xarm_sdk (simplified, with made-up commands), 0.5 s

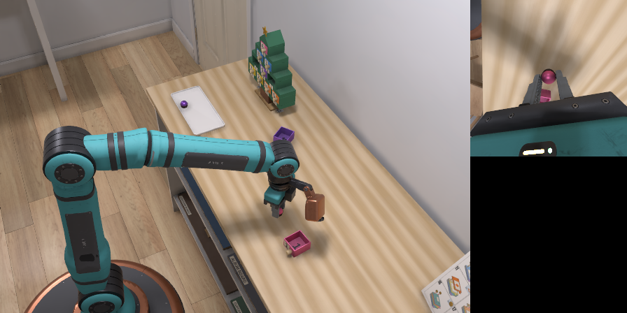R 569 -286 70, 1 1 -100, 95 31 1, 29. Base. Camera -168 -968 1322, 45 54 -71, 75 -67 -3
arm.set_servo_cartesian([568.5, -285.7, 70.4, 179.4, -0.6, 107.9])
arm.set_gripper_position(224)
base.move(0.0, 0.0, 0.0)

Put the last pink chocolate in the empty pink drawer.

arm.set_servo_cartesian([549.6, -386.5, 66.7, 180.2, -0.1, 80.0])
arm.set_gripper_position(204)
base.move(0.1, 0.0, 0.0)
